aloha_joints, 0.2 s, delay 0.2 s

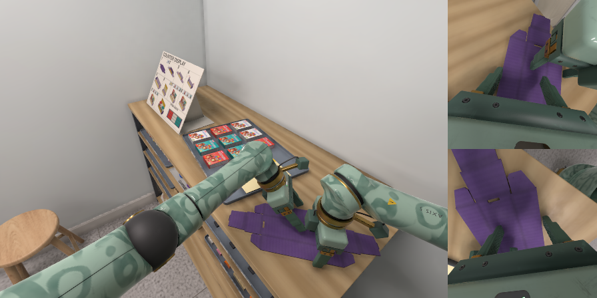R joints 70 41 -76 106 -148 109 123, 466 -182 14, 4 0 -100, -99 11 -4, 80. L joints 65 -13 -44 43 93 -91 -32, 539 -149 32, -13 -63 -76, -99 11 8, 77. Torso joints 313. Base. Head 7 36. Camera 163 11 514, 80 10 -60, 12 -99 0
[1.127, -0.222, -0.773, 0.759, 1.622, -1.587, -0.556, 0.70, 1.223, 0.715, -1.328, 1.847, -2.588, 1.900, 2.154, 0.73, 0.313, 0.000, 0.000, 0.000, 0.121, 0.637]

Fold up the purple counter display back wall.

[1.101, -0.222, -0.783, 0.761, 1.583, -1.543, -0.594, 0.70, 1.218, 0.717, -1.328, 1.850, -2.592, 1.896, 2.158, 0.73, 0.313, 0.000, 0.000, -0.001, 0.121, 0.637]
